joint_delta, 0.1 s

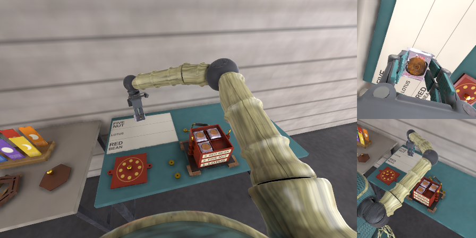R joints 103 7 65 72 109 72 -45, 855 118 121, 1 0 -100, -97 -23 -1, 51. Torso joints 618. Base. Head -10 41. Camera 133 -15 694, 74 -13 -66, -17 -98 0

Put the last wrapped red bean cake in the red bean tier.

R522561501579491504430499 B500500500 E501500
